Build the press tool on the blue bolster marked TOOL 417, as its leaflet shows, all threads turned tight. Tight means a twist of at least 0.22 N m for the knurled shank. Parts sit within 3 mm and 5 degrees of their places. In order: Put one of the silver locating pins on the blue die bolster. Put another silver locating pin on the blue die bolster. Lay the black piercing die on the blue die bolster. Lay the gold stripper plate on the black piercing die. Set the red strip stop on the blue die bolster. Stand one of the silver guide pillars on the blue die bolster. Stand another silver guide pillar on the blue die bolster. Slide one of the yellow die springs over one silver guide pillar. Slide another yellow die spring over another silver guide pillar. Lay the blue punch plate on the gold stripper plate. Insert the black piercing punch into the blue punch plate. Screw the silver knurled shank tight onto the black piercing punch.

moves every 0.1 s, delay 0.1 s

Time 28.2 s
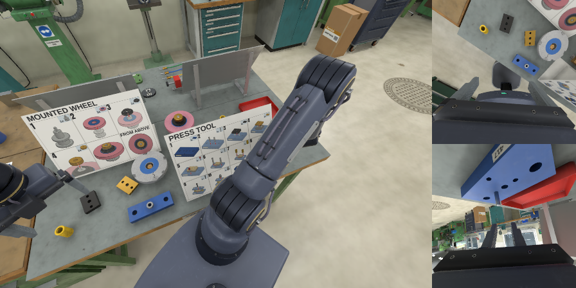C555 R592657401519549585405489528030e555555331 L410607278500600500563500578110e424532203 E448555

R498495500490515508500
R498496499490514508500
R498497500490513509500
R498497501489513509500
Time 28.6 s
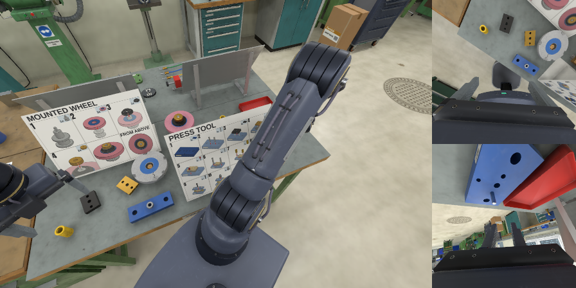C555 R591655401529563572415483550030e549550329 L410607278500600500563500578110e424532203 E448555

R497497501489513509500
R496497501489512510500
R495498501489512510500
R494498502488511510500e502501500
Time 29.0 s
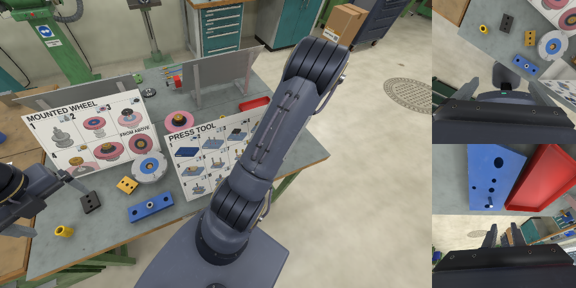C555 R590655402531578555429481567030e548548327 L410607278500600500563500578110e424532203 E448555

R491497504488510510500e502503504
R489496504488510511500e502505506
R487496504488510511500e502507508
R486496504488509511500
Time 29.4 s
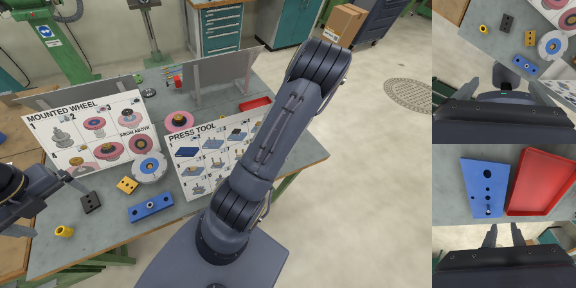C555 R586654404524590535443484581030e549550329 L410607278500600500563500578110e424532203 E448555

R483495505487509511500
R482495504487509510500
R478496503486509509500
R475496503486509509500
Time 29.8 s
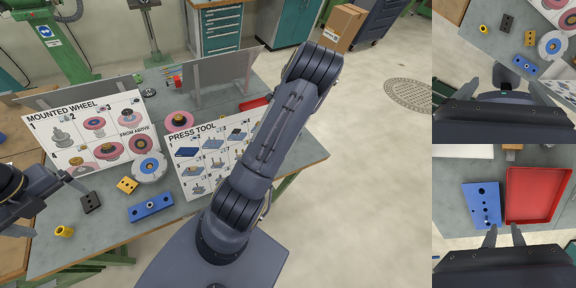C555 R578652407513598515457492590030e549555335 L410607278500600500563500578110e424532203 E448555

R468498502486510508500
R463500500487511506500
R453502498488512504500
R448503496489511502500
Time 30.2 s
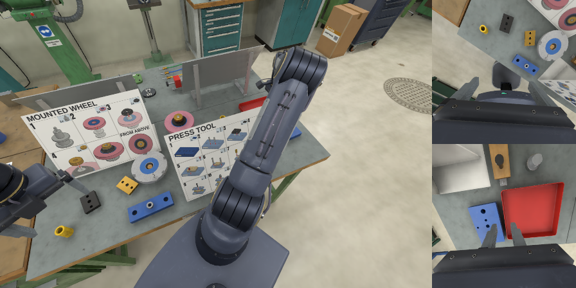C555 R566651408503600496470505595030e547560341 L410607278500600500563500578110e424532203 E448555

R446504492492511500500
R448505489496510498500
R448506485499509497500
R448506481501509497500
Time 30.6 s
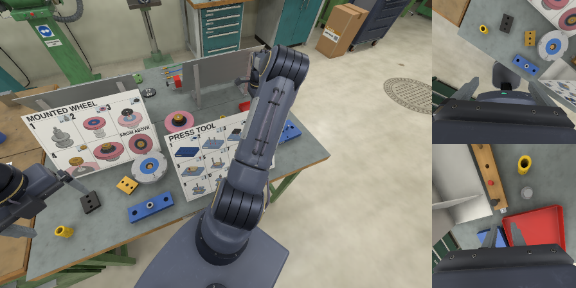C555 R543654406501599483486517598030e539560345 L410607278500600500563500578110e424532203 E448555

R451506477503509497500
R453507474504509498500
R455508471505509499500
R457509469506510500500
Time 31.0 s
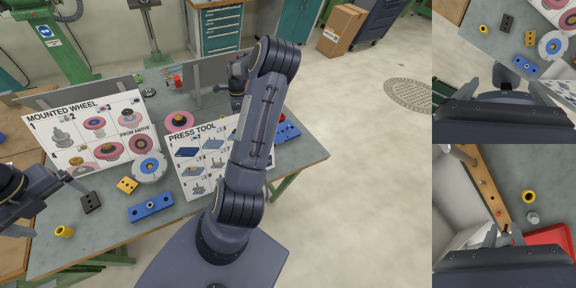C555 R522657397504599486500514599030e532553342 L410607278500600500563500578110e424532203 E448555

R463510471507509501500
R468511474506508502500
R477510482505506502500
R483509489504505502500
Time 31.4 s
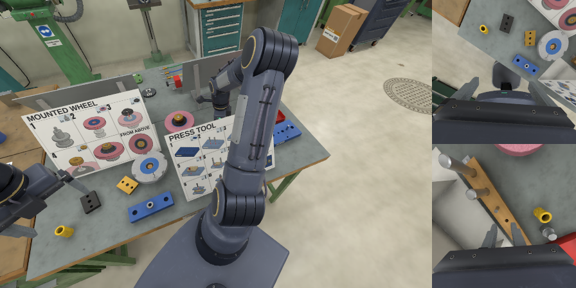C555 R505662385502600495513504599030e527548337 L410607278500600500563500578110e424532203 E448555

R489506494503503501500
R494503497
R497501498501501501500
hold
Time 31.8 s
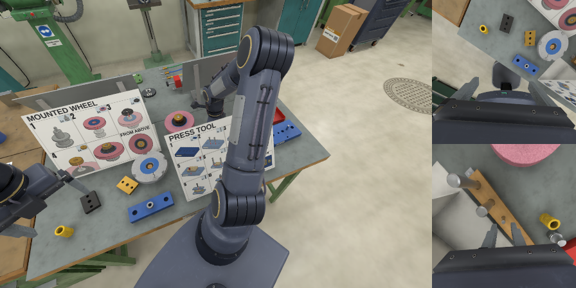C555 R500665383500600500518500598030e525547337 L410607278500600500563500578110e424532203 E448555

R500500499500500500500
hold
hold
hold
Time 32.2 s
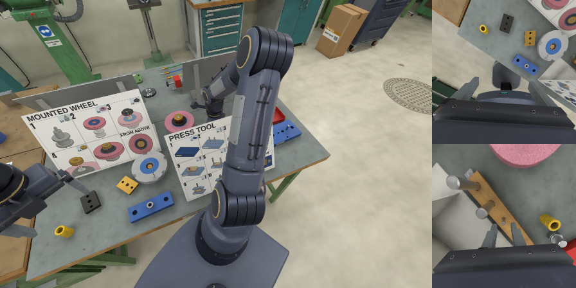C555 R499665383500600500518500598030e525548337 L410607278500600500563500578110e424532203 E448555

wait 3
R501502498
R501505498
R500511498
R500516498
